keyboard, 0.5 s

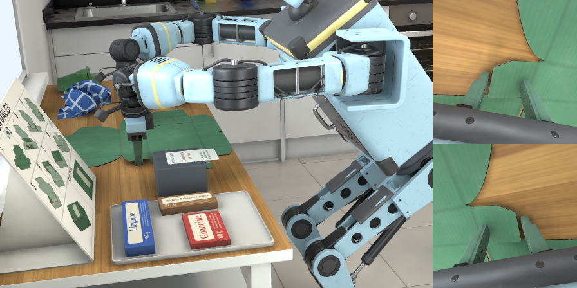R -288 551 1870, 3 98 -18, -17 19 97, 50. L -228 551 1536, -3 98 17, -17 -18 97, 50. Base. Camera 570, -1 33 95, 100 5 0

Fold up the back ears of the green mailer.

R> d5 r35 s23 k4 l1 L> a4 r35 w24 i5 j1
